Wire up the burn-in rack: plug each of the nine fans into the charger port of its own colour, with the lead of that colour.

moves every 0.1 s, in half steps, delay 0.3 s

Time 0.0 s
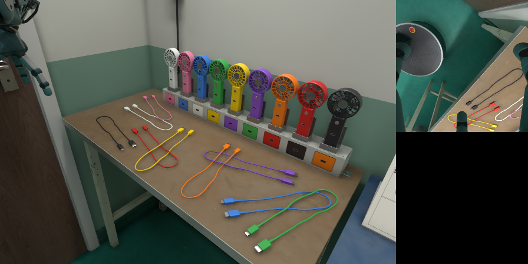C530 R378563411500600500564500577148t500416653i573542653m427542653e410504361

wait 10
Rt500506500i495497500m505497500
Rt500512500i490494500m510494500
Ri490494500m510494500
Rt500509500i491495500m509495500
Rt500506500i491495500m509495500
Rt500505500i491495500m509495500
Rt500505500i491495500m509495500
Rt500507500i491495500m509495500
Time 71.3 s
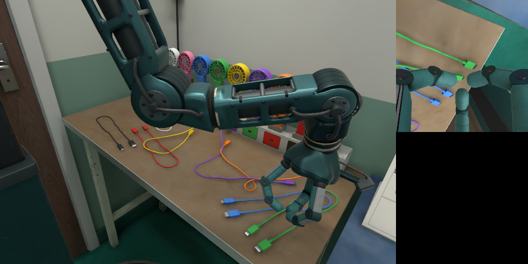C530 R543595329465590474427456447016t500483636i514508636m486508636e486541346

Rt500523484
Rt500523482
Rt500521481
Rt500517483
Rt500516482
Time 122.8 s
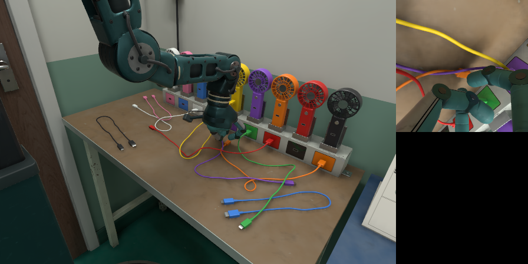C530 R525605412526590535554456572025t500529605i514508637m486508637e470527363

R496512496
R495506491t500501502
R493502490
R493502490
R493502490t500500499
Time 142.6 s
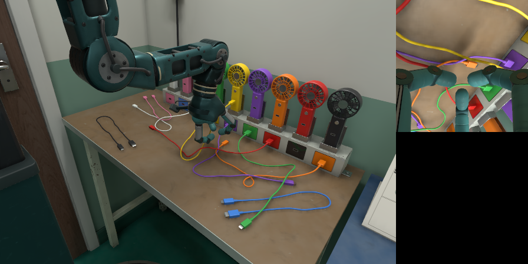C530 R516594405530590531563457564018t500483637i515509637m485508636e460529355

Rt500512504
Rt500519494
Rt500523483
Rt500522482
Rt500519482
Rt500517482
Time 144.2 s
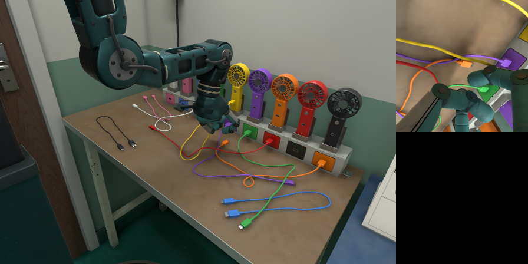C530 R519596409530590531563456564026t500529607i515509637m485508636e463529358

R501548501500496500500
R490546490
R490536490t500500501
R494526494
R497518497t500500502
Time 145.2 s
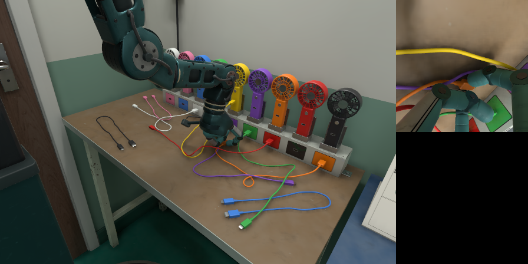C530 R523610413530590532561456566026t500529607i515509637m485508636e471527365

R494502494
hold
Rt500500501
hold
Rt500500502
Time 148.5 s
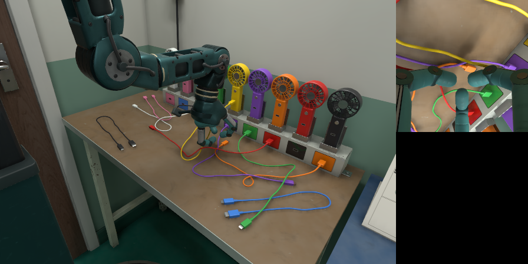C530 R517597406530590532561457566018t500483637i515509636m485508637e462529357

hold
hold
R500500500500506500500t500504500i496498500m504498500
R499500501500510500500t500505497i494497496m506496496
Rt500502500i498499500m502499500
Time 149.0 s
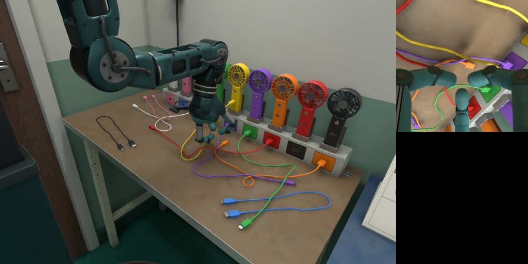C530 R516595405530590532561457566018t500483637i515509636m485508637e460529355

Rt500503499i496498498m504498498
Rt500507496i491495494m509495494
Rt500501500i499499500m502499500
Rt500501509i498499499m503498499
Rt500510507
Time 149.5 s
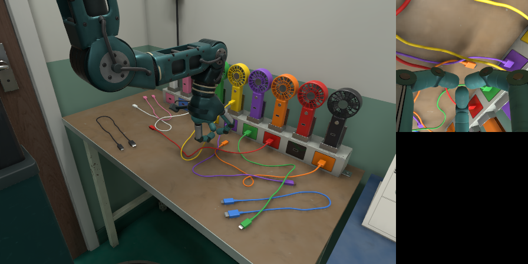C530 R516595405531590530564457563008t500487636i511506635m490506635e460529355

Rt500517496
Rt500523482
Rt500523480
Rt500522480
Rt500521479
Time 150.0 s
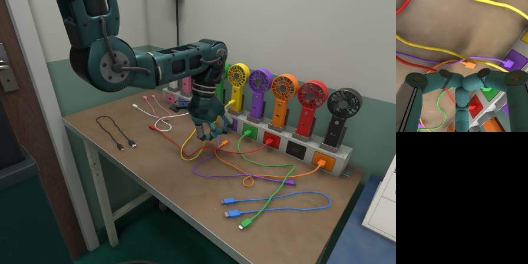C530 R516595405531590530564457563000t500495642i509505634m491505635e460529355

Rt500521478m505497497
Rt500520478
Rt500520478
Rt500519477
Rt500519476
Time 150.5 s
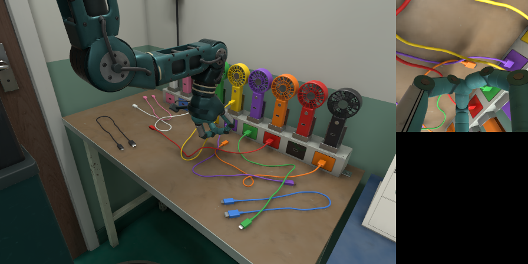C530 R516595405531590530564457563006t500507635i512507635m488507635e460529355

Rt500519476
Rt500507487i497498502m502499502
Rt500473510i500500502m500500502
Rt500466519m497502502
Rt500475513i502501501
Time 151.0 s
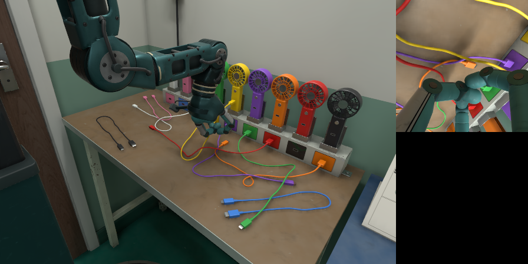C530 R516595405531590530564457563014t500524618i510506634m491505634e460529355

Rt500484508
hold
hold
hold
Rt500499500
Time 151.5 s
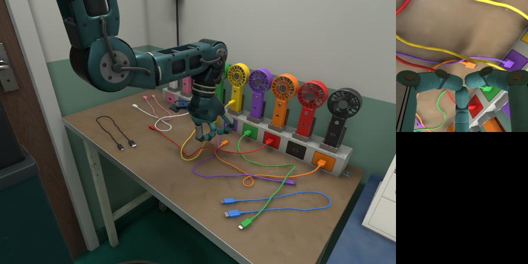C530 R516595405531590530564457563007t500490635i512507637m489507637e460529355

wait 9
Rt500509508
Rt500514502
Rt500520491
Rt500523481
Rt500522480
Rt500520479
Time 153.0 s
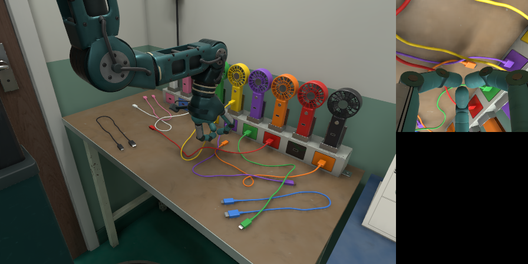C530 R516595405531590530564457563003t500497641i511507637m489507636e460529355

Rt500516479
Rt500510486
hold
hold
R503508503t500501499
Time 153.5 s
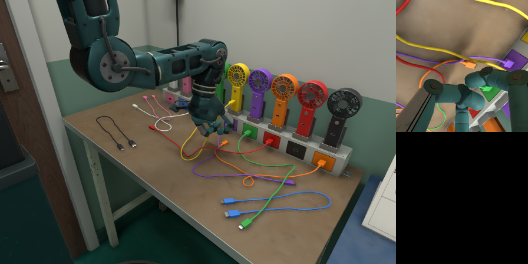C530 R516595405531590530564457563017t500523615i512507637m488507637e460529355

R507516507
R512524513
R515530516t500500498
R517538517500502500500
R517542517
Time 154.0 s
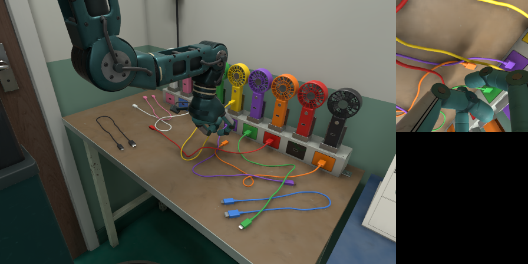C530 R516596406531590530564457563021t500529607i511507637m488507637e461529356

R512536513
R507528507
R503520503t500500501
R501514501
R501508501t500500502
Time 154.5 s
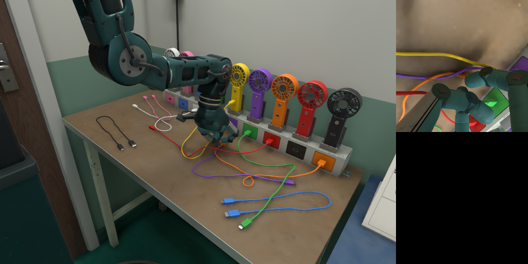C530 R520606410531590530564457563021t500530605i511507637m488507637e466528361

R500506500t500500501
R501506501
R504506502t500500499
R508504503t500499498
R511504506
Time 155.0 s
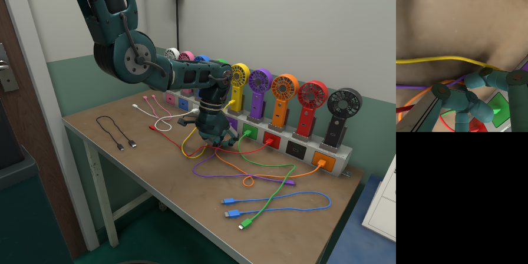C530 R521609411532590530564456563020t500529607i511506636m489506636e468528363

R514504509t500500499
R514504509i502501502
R514504509t500500501
R514504509t500500501
R513504507t500500502
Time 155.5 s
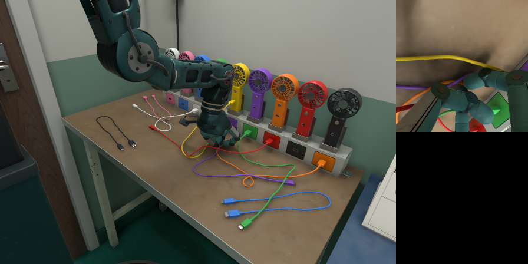C530 R522609412531590530564456563018t500529605i510506635m490506635e469527364

R511504506
R510506505
Rt500500498
hold
hold
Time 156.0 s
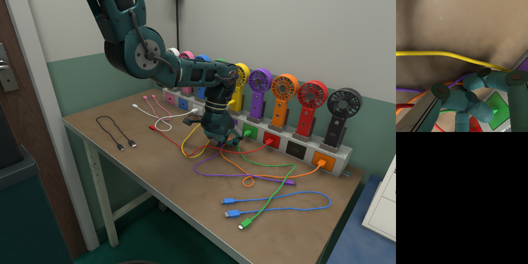C530 R525609413531590530564456563019t500529607i509505634m489506636e472526366

R504498502499500501500t500477523i501501504m500500501
R503490500t500454532i506504505m496502501
R497476497i507504504
R489464491t500473512i507504502m496502500
R483456485t500489503i503502499
R482454484t500497501i500500499
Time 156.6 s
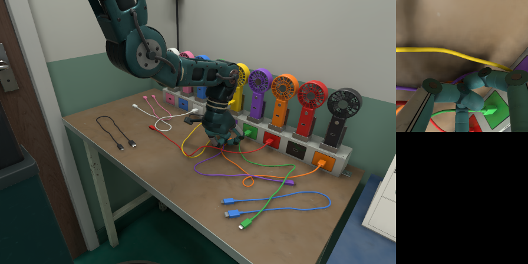C530 R525608413531590530565457563003t500501630i513507637m487507637e472527365

R485458484t500499500i498499499
R488468487
R490478490
R496488496
R497494497
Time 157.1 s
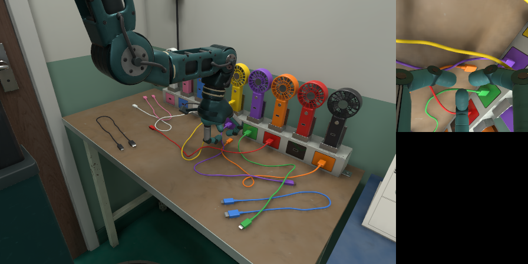C530 R522598410531590530565457563019t500483637i516509637m485509637e466528361

hold
hold
hold
R500502500500496500500t500502500i498499500m502499500
R501500499500492500500t500502499i496498498m504498498
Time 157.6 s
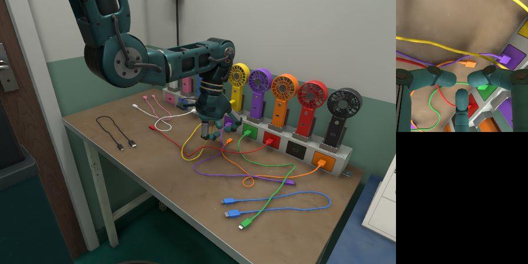C530 R520595408531590530565457563018t500483636i515509637m485509637e464528359

R502500496501488499500t500502500i498499500m502499500
R502500496501486499500t500503498i496498497m504498497
R502500496500486500500t500506497i493496495m507496495
R501500499500490500500t500500501i501500501m500500501
R501500499i503502502
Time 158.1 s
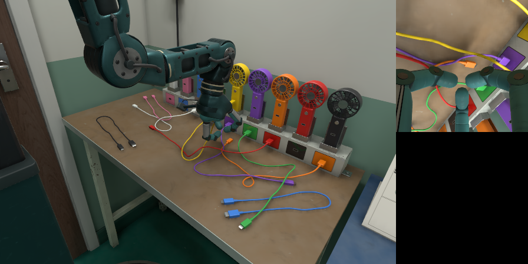C530 R520595408529590532560456567013t500485636i512507636m487507636e464528359

hold
hold
hold
Rt500509508
Rt500513503
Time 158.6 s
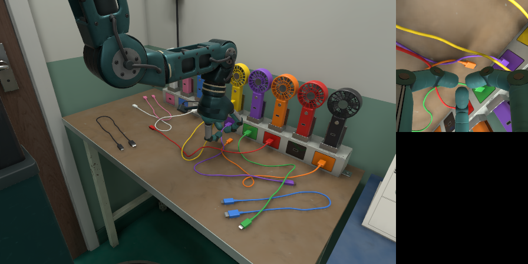C530 R521595408527590534556456570012t500485637i513507636m488507637e464528359

Rt500519492
Rt500523482
Rt500522481
Rt500519480
Rt500516481
Rt500511485
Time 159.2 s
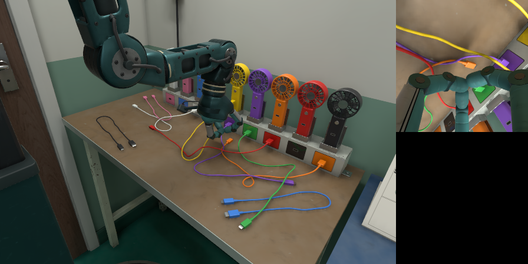C530 R521595408527590534556456570006t500503634i513508636m487507637e464528359

Rt500507491
hold
hold
R506502506
R514504515
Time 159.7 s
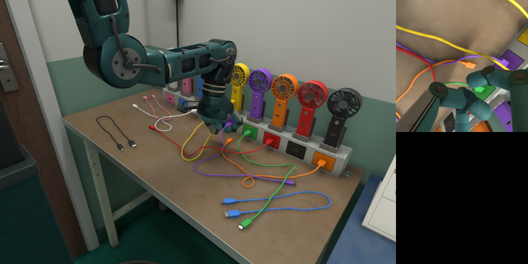C530 R521595408527590534556456570022t500528608i513508637m487507637e464528359

R521506525
R526510530t500500498
R529518533
R526526530
R510536513
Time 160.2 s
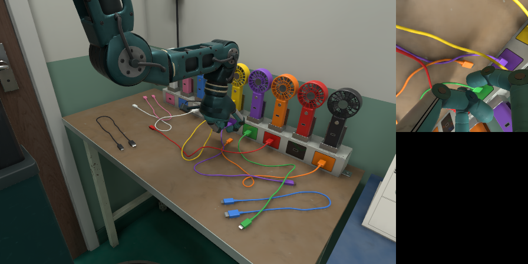C530 R524596411527590534556456570023t500529607i513508637m487507637e469527363

R493542496
R485540487t500500501
R488530490t500500502
R494522494
R499516499
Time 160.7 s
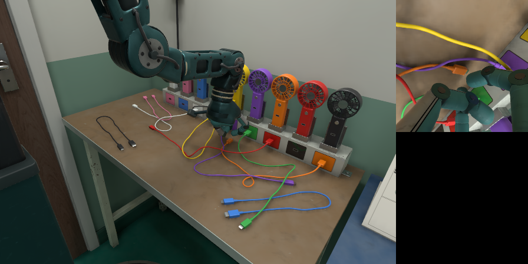C530 R527603415527590534556457570023t500529605i513508636m487507637e473526366

R500510500
R497508497t500500498
R496508496
R497508497
hold
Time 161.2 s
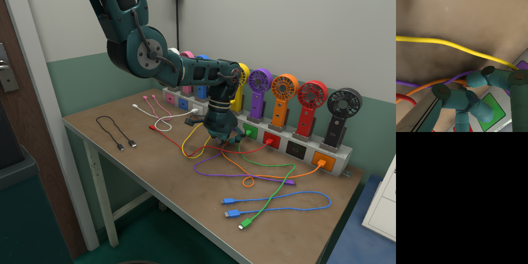C530 R526609414527590534556456570022t500529607i513508636m488507636e473526366

hold
Rt500500501
Rt500500502
hold
hold
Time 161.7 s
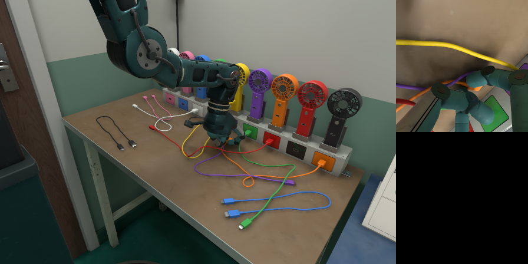C530 R525610413527590534556456570022t500529604i513508636m488507636e473526366

R500502500
Rt500500498
hold
hold
Ri492495502
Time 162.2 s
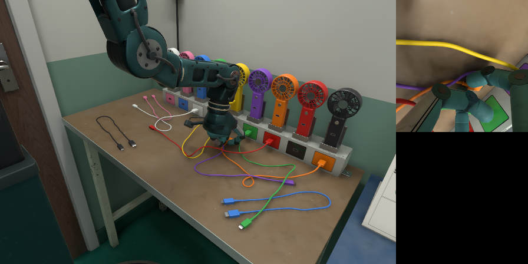C530 R525610413527590534556456570022t500529607i513508636m488507637e473526366

hold
Rt500500501i492495501
Rt500500502i491495501
R500506497499500501500i491495501
Ri491495500
Ri491495500
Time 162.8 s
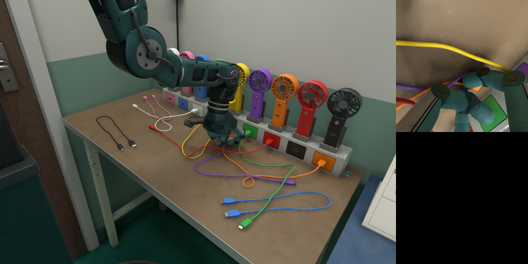C530 R525609414527590534556456570018t500529605i508505638m488507637e473526366

Rt500500499i491495500
Rt500500498i491495500
Ri491495499
Ri491495499
Ri491495499
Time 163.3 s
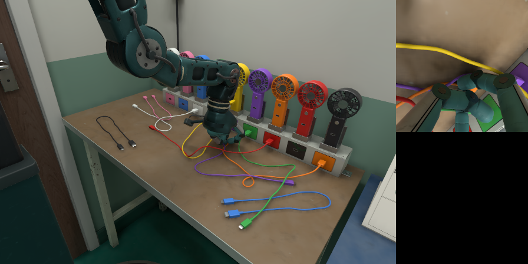C530 R525609414527590535556456570013t500529606i501501640m487507637e473526366

Rt500500501i491495498
Ri493496499
Rt500500502i497498502
Ri503502505
Ri508505509
